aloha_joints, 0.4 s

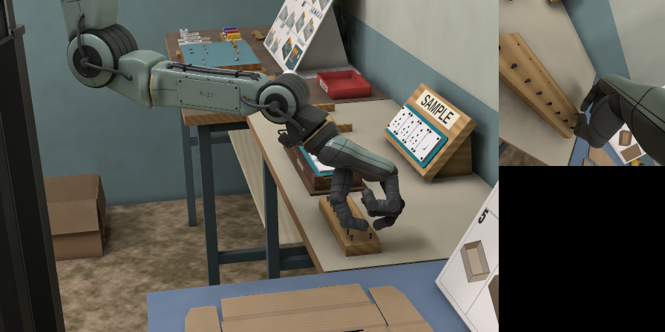R joints 18 1 86 1 -43 -41, 588 -170 35, 11 -43 -90, 97 24 0, 0, tips 22 43 128, 24 70 130, 8 52 89, -14 48 80. Torso joints 794. Base. Camera 528 -1388 619, -10 93 -36, 99 9 -4
[0.308, 0.024, 1.499, 0.017, -0.749, -0.709, 0.00, 0.022, 0.043, 0.128, 0.024, 0.070, 0.130, 0.008, 0.052, 0.089, -0.014, 0.048, 0.080, 0.794, 0.000, 0.000, 0.000]

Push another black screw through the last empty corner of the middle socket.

[0.306, 0.026, 1.478, 0.015, -0.729, -0.706, 0.00, 0.022, 0.043, 0.128, 0.024, 0.070, 0.131, 0.008, 0.052, 0.089, -0.014, 0.048, 0.079, 0.794, 0.000, 0.000, 0.000]
